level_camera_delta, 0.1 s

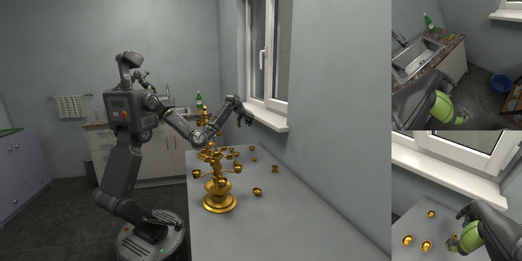R 279 329 1155, -7 93 37, 99 1 15, 33, tips 15 14 124, 15 80 125, 6 44 74, -10 40 66, -21 39 59. L -383 158 1700, 24 92 -30, -44 -17 -88, 41, tips 15 -8 124, 15 -85 126, 6 -44 74, -10 -40 66, -21 -39 59. Base. Camera 572, -2 28 96, 100 8 0

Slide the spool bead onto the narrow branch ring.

R529530468499513499501t500500500i500500500m500500500l500500500 L500500500500500500501t500500500i500499500m500500500l500500500 B500500500
